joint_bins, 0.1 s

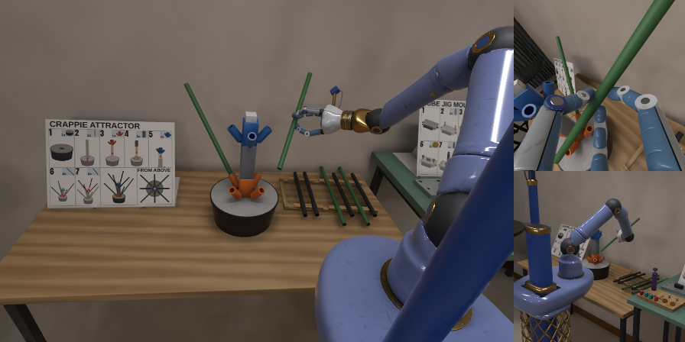R joints 40 43 34 109 95 46 -8, 648 83 342, 63 74 -23, 34 -53 -78, 21, tips 0 -15 148, 17 11 147, -17 11 147. Torso joints 568. Base. Camera -218 419 704, 82 -20 -53, -19 -98 8

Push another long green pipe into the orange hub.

126 143 129 119 135 139 103 11 128 128 128 128 128 128 128 128 128 128 128 128 128
